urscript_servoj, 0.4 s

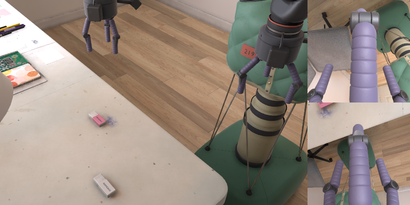R joints 3 38 13 73 -25 56 -1, 629 -234 189, 2 0 -100, 21 -98 1, 69. L joints -4 19 16 109 -31 42 28, 465 170 190, 0 0 -100, 0 -100 0, 102. Torso joints 206. Camera 1003 412 598, -50 -58 -64, -76 65 1
servoj([0.0472, 0.6560, 0.2342, 1.2792, -0.4314, 0.9748, -0.0169]) # right
rq_move(83) # right
servoj([-0.0716, 0.3267, 0.2817, 1.9046, -0.5410, 0.7282, 0.4962]) # left
rq_move(0) # left
set_torso([0.206])

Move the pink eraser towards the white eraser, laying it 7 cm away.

servoj([0.0265, 0.9466, 0.2093, 1.0483, -0.4430, 0.9124, -0.1717]) # right
servoj([-0.0716, 0.3259, 0.2814, 1.9053, -0.5398, 0.7290, 0.4955]) # left
